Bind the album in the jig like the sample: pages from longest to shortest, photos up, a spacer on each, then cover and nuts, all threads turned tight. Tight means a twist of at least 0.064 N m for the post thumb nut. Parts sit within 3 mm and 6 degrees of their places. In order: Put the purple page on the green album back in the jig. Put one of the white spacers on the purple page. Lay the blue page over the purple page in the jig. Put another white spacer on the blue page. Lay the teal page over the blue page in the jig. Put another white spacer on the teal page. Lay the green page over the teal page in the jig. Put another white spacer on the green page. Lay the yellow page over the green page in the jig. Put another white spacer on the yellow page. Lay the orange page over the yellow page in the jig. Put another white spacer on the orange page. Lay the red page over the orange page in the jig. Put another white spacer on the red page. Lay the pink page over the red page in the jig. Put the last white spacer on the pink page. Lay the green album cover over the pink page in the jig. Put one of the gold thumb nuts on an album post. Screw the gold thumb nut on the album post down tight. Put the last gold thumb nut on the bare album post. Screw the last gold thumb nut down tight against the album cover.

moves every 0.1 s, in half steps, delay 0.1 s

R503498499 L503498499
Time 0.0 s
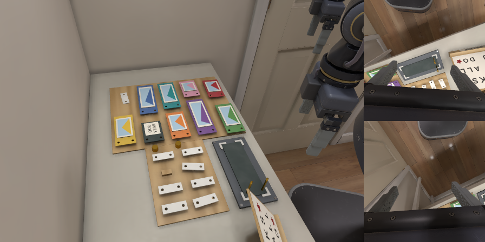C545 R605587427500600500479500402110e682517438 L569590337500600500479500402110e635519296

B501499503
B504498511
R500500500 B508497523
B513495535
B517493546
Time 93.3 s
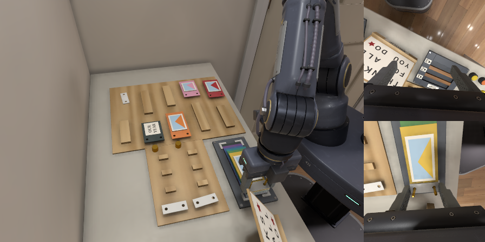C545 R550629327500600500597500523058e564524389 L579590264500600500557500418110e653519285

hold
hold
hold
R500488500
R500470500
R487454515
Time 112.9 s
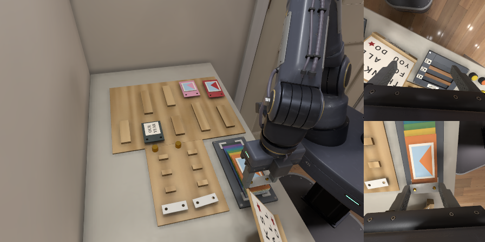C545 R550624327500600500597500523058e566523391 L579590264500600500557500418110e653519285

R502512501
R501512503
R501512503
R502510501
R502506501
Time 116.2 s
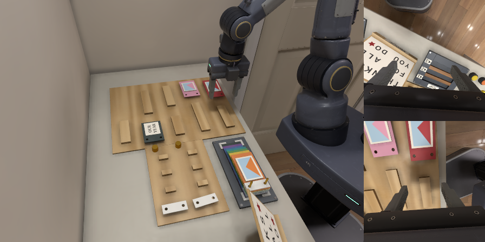C545 R537623408500600499598500520069e596516426 L579590264500600500557500418110e653519285

R485514602
R489524572
R495532538502502501500
R501524513
R502510504
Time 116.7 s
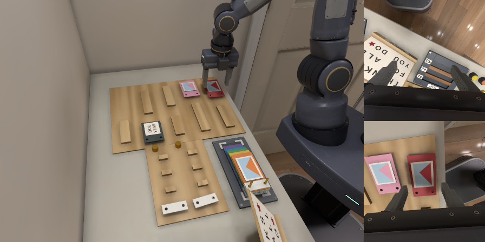C545 R535629426500600500598500519069e593516425 L579590264500600500557500418110e653519285

hold
hold
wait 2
R501498498
R502498497
hold
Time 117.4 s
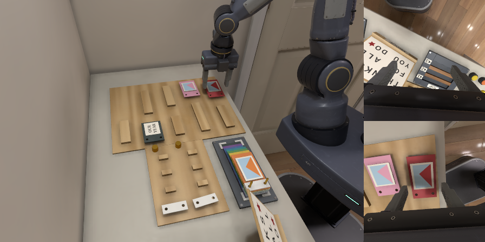C545 R535629427500600500598500519069e592517424 L579590264500600500557500418110e653519285

hold
hold
R500508500
R498518499
R498522499
R502518501
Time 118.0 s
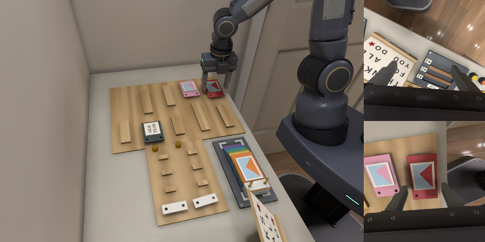C545 R534632426500600500598500519069e590517424 L579590264500600500557500418110e653519285

R502512501
R502506501
hold
hold
R501498498500498500485
hold
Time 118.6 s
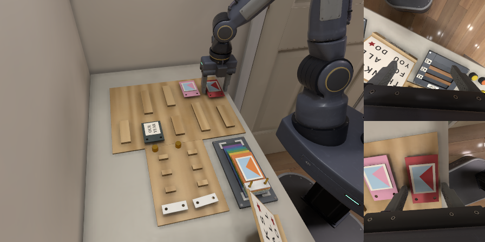C545 R534634426500600500598500519069e587517423 L579590264500600500557500418110e653519285

hold
R502500501
hold
hold
R502496501
R503480499500500500495
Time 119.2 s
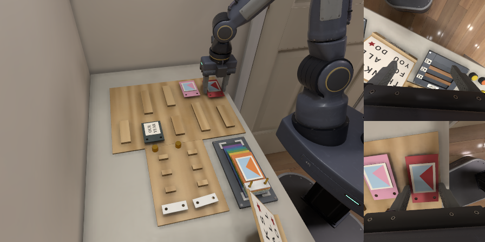C545 R534634426500600500598500520057e587517423 L579590264500600500557500418110e653519285

R503460495
R504438476
R510430451
R514448420
R519474396
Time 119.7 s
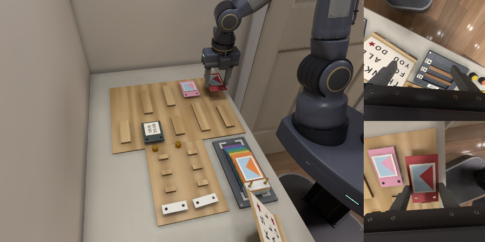C545 R535623421499600500598501519057e597516426 L579590265500600500557500418110e653519285

R519490384498498499500
R519494384498498499500
R522496381
R521496383
R521496383498498499500
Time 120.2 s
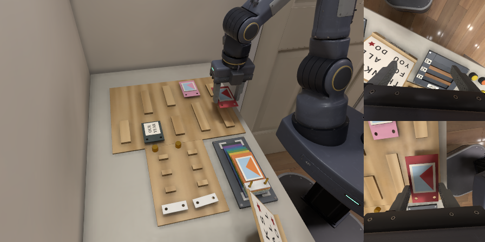C545 R539620393500600501598500520057e595517426 L579590264500600500557500418110e653519285

R519496384
R521496383497498501500
R519494384499498502500
R519494384
R519496382498498499500
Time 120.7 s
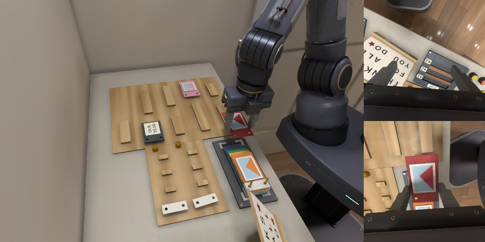C545 R544619363500600500598500522057e581517417 L579590264500600500557500418110e653519285

R519496384498498499500
R520498390
R514508420
R508518454
R504514481
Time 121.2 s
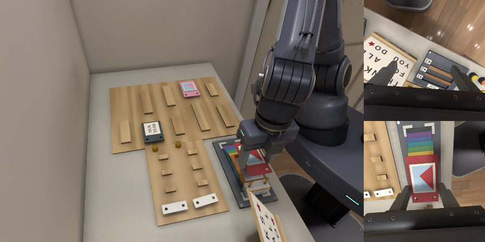C545 R549619335500600501597500523057e569520399 L579590264500600500557500418110e653519285

hold
R501500503
hold
hold
hold
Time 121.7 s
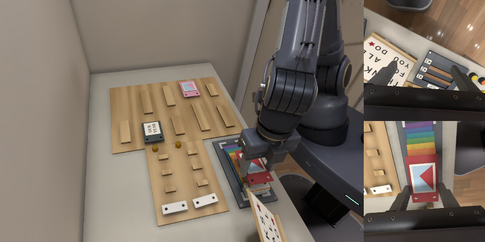C545 R549621332500600500597500523057e568521397 L579590264500600500557500418110e653519285

hold
R502498504
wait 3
R500500500500498500500
R500502500
R500504500500498500500
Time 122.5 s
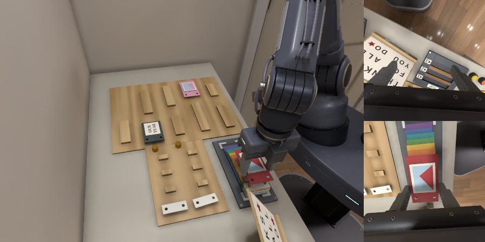C545 R549621333500600500597500523057e568521397 L579590264500600500557500418110e653519285

R502508501
R502510501
R502512501
R502510501
R502510501
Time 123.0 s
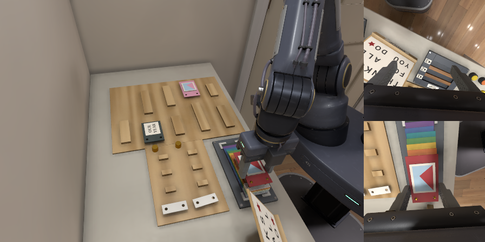C545 R549623333500600500597500524057e567522396 L579590264500600500557500418110e653519285

R502510501
R502512501
R502512501
R502510501
R502506501
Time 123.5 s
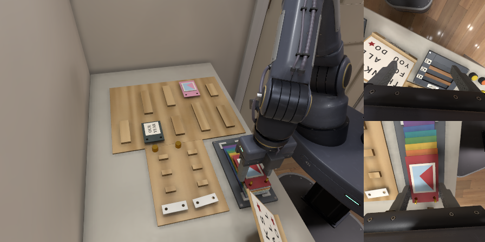C545 R549626333500600500597500524057e566522394 L579590264500600500557500418110e653519285

hold
hold
R502498501500500500511
hold
hold
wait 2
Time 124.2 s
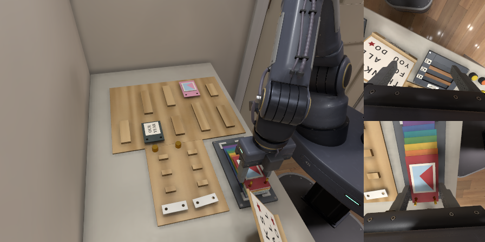C545 R549627333500600500597500524058e565523394 L579590264500600500557500418110e653519285

hold
hold
R502486501
R498468499499500502495
R475458490499498502500
R447462478500496500500
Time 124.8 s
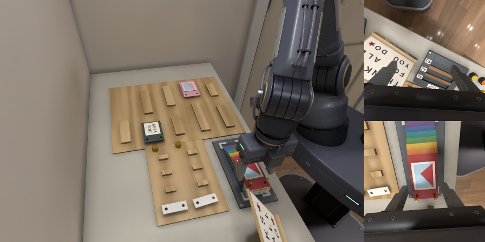C545 R548623332500600500597500524068e567522395 L579590264500600500557500418110e653519285

R422482465501494498500
R408506458500494500500
R403524457499492502500
R408532461499492502500
R435536472499494502500
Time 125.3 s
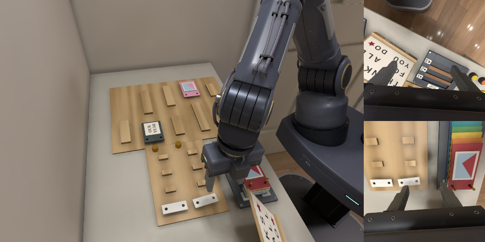C545 R527623322500600500595500530063e558528388 L579590264500600500557500418110e653519285

R468538487499496502500
R491526496
R500510500
R502500501
hold
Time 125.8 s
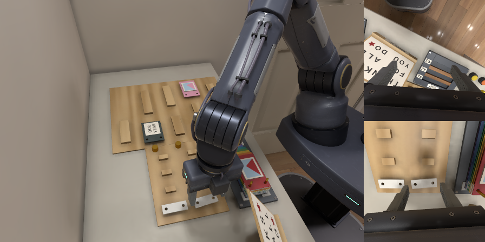C545 R520629320500600500595500532063e552534382 L579590264500600500557500418110e654519285

hold
R500506500
R500516500
R500522500
R502520501
R502514501
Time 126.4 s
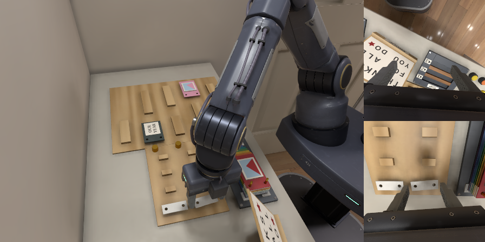C545 R520632319500600499595500532063e551535381 L579590264500600500557500418110e653519285

R502508501
hold
hold
R502498501500500500491
hold
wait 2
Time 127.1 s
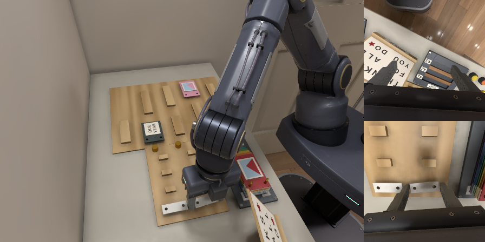C545 R520634319500600500595500532063e550536380 L579590264500600500557500418110e653519285

hold
R502484501
R503464502500500500495
R518440505
R539428510500502500500
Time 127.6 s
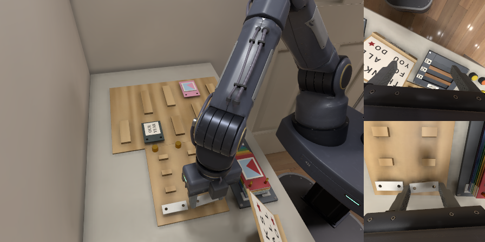C545 R520631319500600499595500532058e551535381 L579590264500600500557500418110e653519285

R569436516500506500500
R594460522502508501500
R607480525503508499500
R607488525501508498500
R584500519499508497500
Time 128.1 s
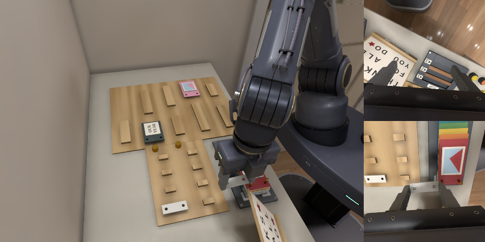C545 R538619324499600500596501528058e563525389 L579590264500600500557500418110e653519285

R554514513500506500500
R523516506
hold
R502500501
hold
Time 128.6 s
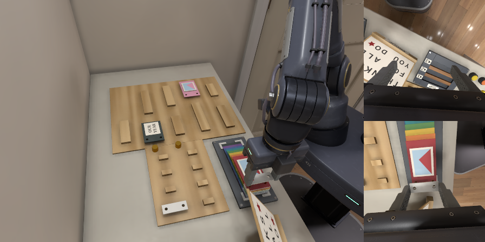C545 R551620326500600500597500524058e567522392 L579590264500600500557500418110e653519285

hold
R502500501
R502504501
R502508501
R500510500
R500510500
R502510501
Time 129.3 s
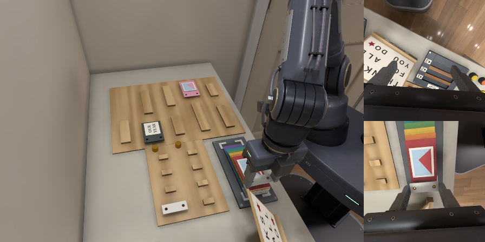C545 R551622326500600500597500524058e567522391 L579590264500600500557500418110e653519285

R502510501
R501512503
R501512503
R502510501
R502508501
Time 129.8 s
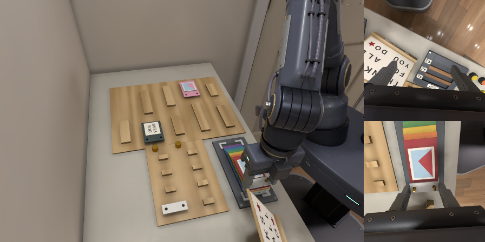C545 R550625326500600500597500524058e566523390 L579590264500600500557500418110e653519285

R502506501
hold
hold
R502498501498500499511
hold
R502498501500500500500
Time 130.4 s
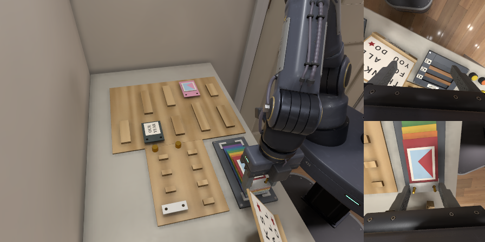C545 R551627326500600500597500524058e565523389 L579590264500600500557500418110e653519285

hold
hold
R501488503
R499470504
R492462526
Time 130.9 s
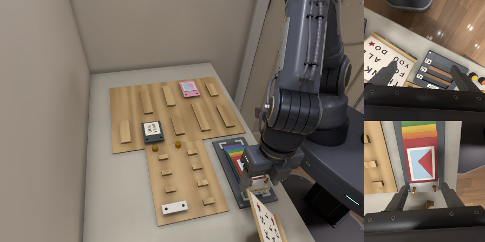C545 R551626326500600500597500524069e565523390 L579590264500600500557500418110e653519285

R478470563
R467484594
R460496606
R460502606
R461504609
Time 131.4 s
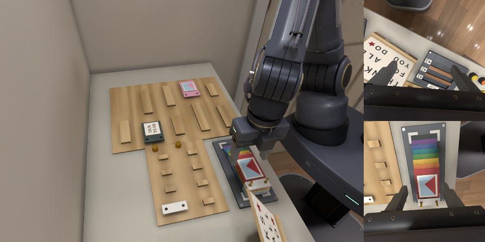C545 R544620343500600500597500524069e570520404 L579590264500600500557500418110e653519285

R462504607
R462504607
R461504609
R461504609
R461504609
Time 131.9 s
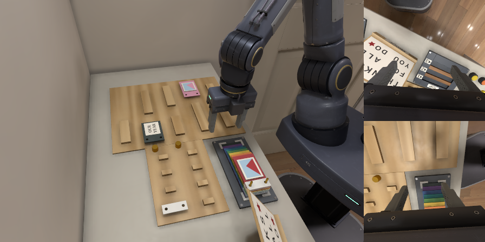C545 R534621370500600499597500524069e579518417 L579590264500600500557500418110e653519285

R459504608
R459502608
R460504606
R462504607
R462504607
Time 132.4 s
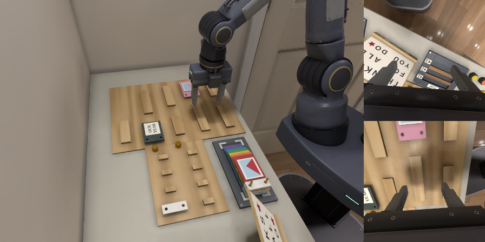C545 R523623398500600499597500524069e582518422 L579590264500600500557500418110e653519285

R463506606
R464510601500502500500
R471520580
R484532547
R496528517
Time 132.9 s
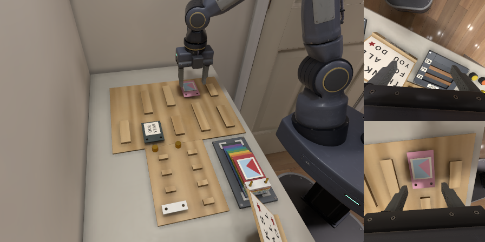C545 R514626424500600499597500523069e576520423 L579590265500600500557500418110e653519285

R501512503502500501500
hold
R501498498
hold
hold
hold
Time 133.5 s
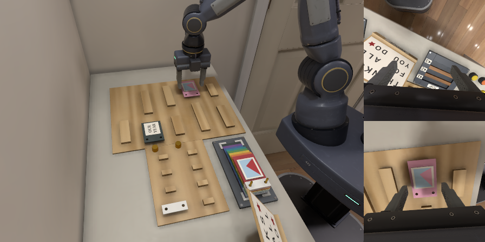C545 R513630426500600500597500523069e574522423 L579590265500600500557500418110e653519285

R501498498
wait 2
R503500499
R503508499
R502516501500498500500
R501520503
R502518501
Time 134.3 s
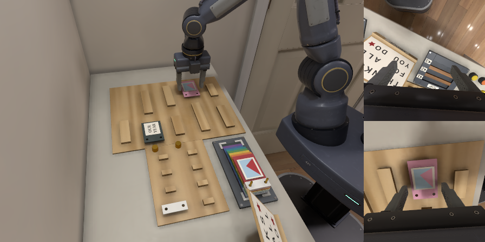C545 R512632426500600500597500524069e572522423 L579590265500600500557500418110e653519285

R503512499
R503506499
R502502501
hold
hold
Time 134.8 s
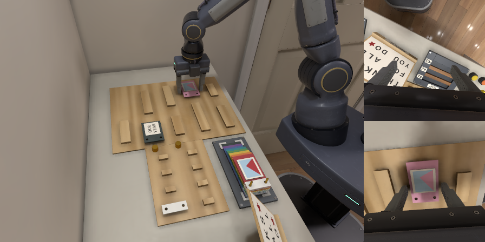C545 R512635426500600500597500524069e570523423 L579590265500600500557500418110e653519285

R503498499500500500485
hold
hold
hold
R502494501
R502480501
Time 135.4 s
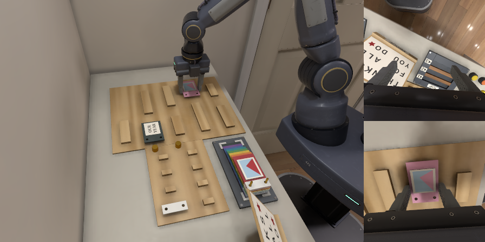C545 R513635426500600500597500524057e570523422 L579590265500600500557500418110e653519285

R502462497500500500495
R509440480
R517430458
R529444430
R538470410500500500500
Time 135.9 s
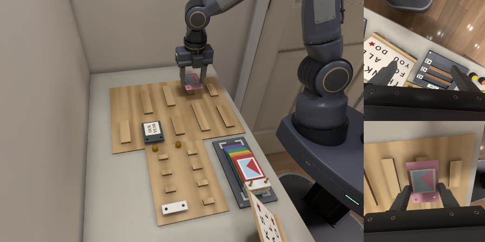C545 R514622420500600500597500524057e578520423 L579590265500600500557500418110e653519285

R542488398
R543492393
R542494398
R542496398
R544496394
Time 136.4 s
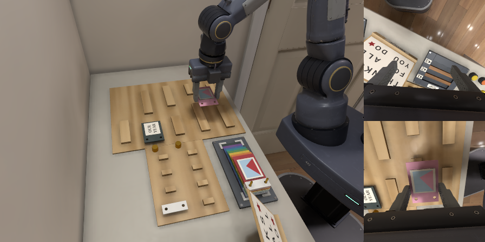C545 R525620394500600500597500524057e584518422 L579590264500600500557500418110e653519285

R544496394
R544496394
R544496394
R541496395
R540496396
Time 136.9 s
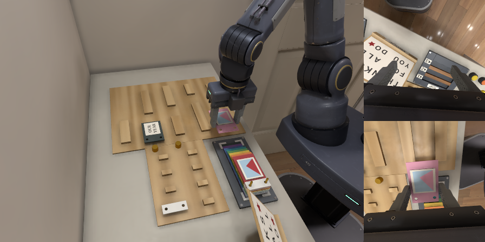C545 R536619367500600501597500524057e580518418 L579590264500600500557500418110e653519285

R543496396
R544494394
R543494396
R539498405
R529508430
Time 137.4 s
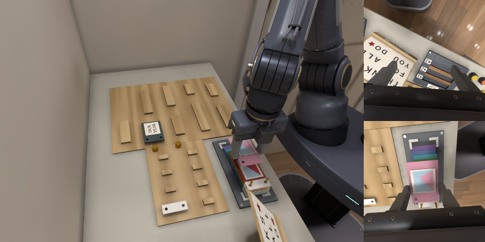C545 R546618340500600500597500524057e571519405 L579590264500600500557500418110e653519285

R516518463
R507516486
hold
hold
hold
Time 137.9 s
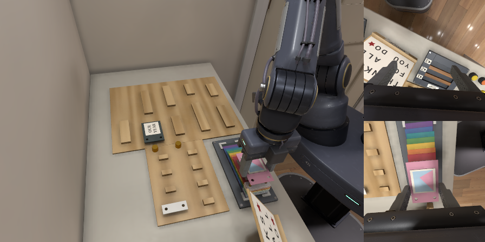C545 R549621332500600500597500524057e568521397 L579590264500600500557500418110e653519285

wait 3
R501498503
hold
hold
R502500501
hold
hold
R503502499
R503506499
R502510501
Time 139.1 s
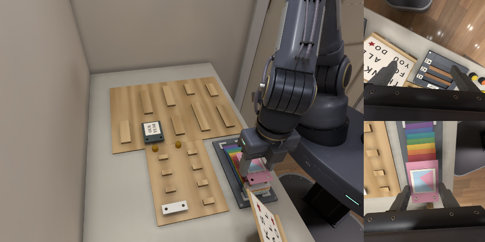C545 R549621333500600500597500524057e568521397 L579590264500600500557500418110e653519285

R500510500
R500510500
R502510501
R501512503
R502512501
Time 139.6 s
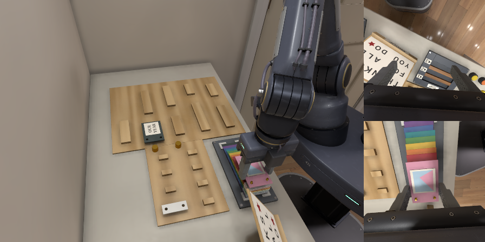C545 R549624332500600500597500524057e567522395 L579590264500600500557500418110e653519285

R502510501
R502506501
hold
hold
hold
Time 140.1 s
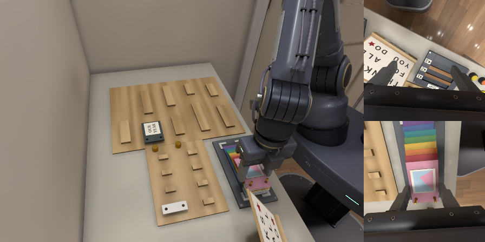C545 R549626332500600500597500524057e566522394 L579590264500600500557500418110e653519285

hold
hold
hold
hold
R502500501500500500511
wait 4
R502498501
R502494501
R502480501
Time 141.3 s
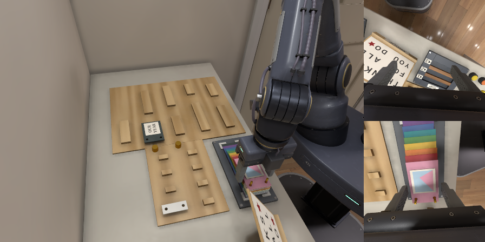C545 R549626333500600500597500524068e566522394 L579590264500600500557500418110e653519285

R491468499
R466464489
R439470479
R418488470
R408504468
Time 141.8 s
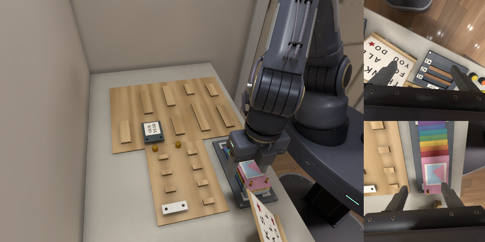C545 R541619329501600500597499524068e565523395 L579590264500600500557500418110e653519285

R402512466e447542461
R404512467e447546461
R404510467
R406512467
R412518468
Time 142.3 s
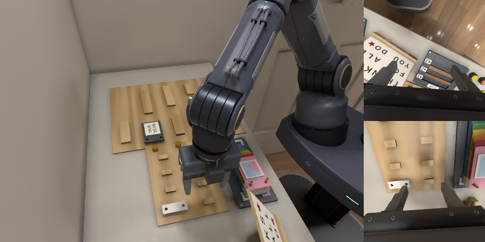C545 R516622321501600500597499524068e553533385 L579590264500600500557500418110e653519285

R425526472
R453530484
R482528495
R498516499
hold
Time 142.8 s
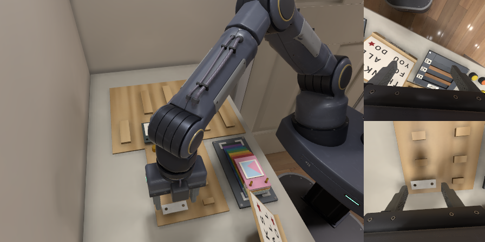C545 R502629316501600500597499524068e545544376 L579590264500600500557500418110e654519285

R502498501499500502500
hold
hold
R500508500
R498516499
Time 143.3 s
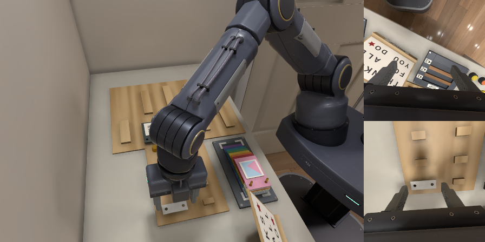C545 R502629316500600500597500524068e545544376 L579590264500600500557500418110e654519285

R498522499
R500518500
R502512501
R502506501
hold
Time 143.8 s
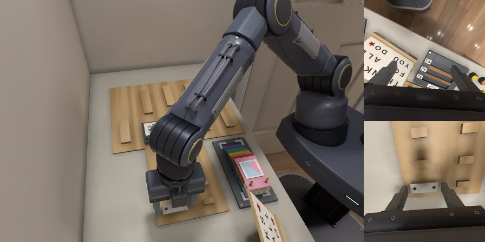C545 R502634315500600500597500524068e544546375 L579590264500600500557500418110e653519285

hold
R502500501500500500486
hold
hold
hold
hold
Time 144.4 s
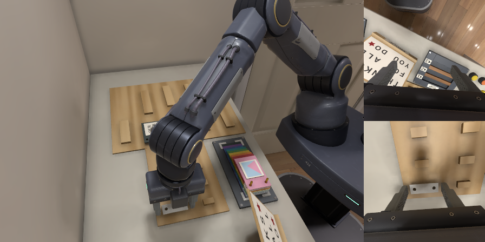C545 R502634315500600500597500524064e543546375 L579590264500600500557500418110e654519285

hold
R501496503
R502482501500500500495
R503464502
R519442504
R538430509
